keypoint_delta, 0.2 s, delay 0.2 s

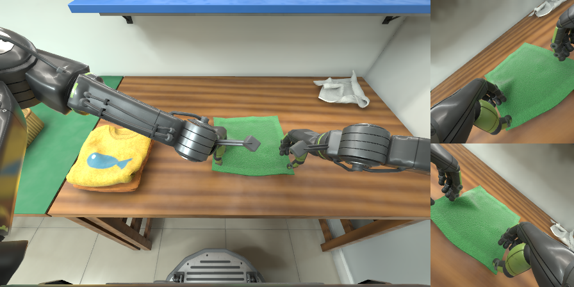R 209 447 299, -10 100 0, -14 -1 99, 30, tips 15 25 124, 21 69 125, 4 70 125, -13 70 122, -28 72 109. L 16 449 312, 11 99 -1, -14 1 -99, 30, tips 15 -24 124, 21 -69 125, 4 -69 126, -12 -70 122, -28 -72 109. Base. Head 0 52. Camera 487, 0 78 62, 100 0 0

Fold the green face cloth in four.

R498503498500500496498500505t500500500i500500500m500500500r500500500 L500502498500500499499500499t500500500i501500499m500500500r500500500l500500500 B500500500 E501500
